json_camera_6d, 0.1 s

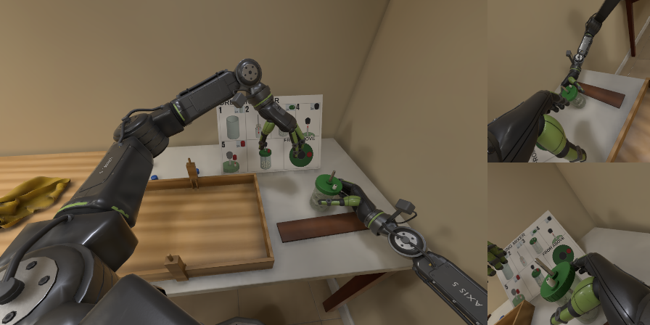R 267 89 576, -85 -14 50, 48 -59 65, 93, tips 15 -8 124, 21 100 126, 4 101 125, -13 101 122, -28 101 104. L 104 -39 533, 3 78 63, -93 -21 30, 89, tips 15 5 124, 21 -98 126, 4 -99 125, -13 -99 122, -28 -98 105. Base. Head 28 41. Camera 522, 0 -75 -66
{"right": {"position": [0.267, 0.089, 0.576], "rotation": [-0.204, -0.792, -0.576, 0.479, -0.593, 0.647], "gripper": 0.093, "thumb": [0.015, -0.008, 0.124], "index": [0.021, 0.100, 0.126], "middle": [0.004, 0.101, 0.125], "ring": [-0.013, 0.101, 0.122], "little": [-0.028, 0.101, 0.104]}, "left": {"position": [0.104, -0.039, 0.533], "rotation": [-0.360, 0.596, -0.717, -0.932, -0.208, 0.296], "gripper": 0.089, "thumb": [0.015, 0.005, 0.124], "index": [0.021, -0.098, 0.126], "middle": [0.004, -0.099, 0.125], "ring": [-0.013, -0.099, 0.122], "little": [-0.028, -0.098, 0.105]}, "base": [0.000, 0.000, 0.000], "head": [0.489, 0.713]}

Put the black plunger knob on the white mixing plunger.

{"right": {"position": [0.294, 0.088, 0.563], "rotation": [-0.263, -0.790, -0.553, 0.458, -0.607, 0.650], "gripper": 0.092, "thumb": [0.015, -0.009, 0.124], "index": [0.021, 0.101, 0.125], "middle": [0.004, 0.102, 0.125], "ring": [-0.013, 0.101, 0.121], "little": [-0.028, 0.101, 0.104]}, "left": {"position": [0.052, -0.048, 0.544], "rotation": [-0.218, 0.622, -0.752, -0.976, -0.121, 0.182], "gripper": 0.089, "thumb": [0.015, 0.005, 0.124], "index": [0.021, -0.099, 0.126], "middle": [0.004, -0.099, 0.125], "ring": [-0.013, -0.099, 0.121], "little": [-0.028, -0.099, 0.105]}, "base": [0.000, 0.000, 0.000], "head": [0.486, 0.712]}
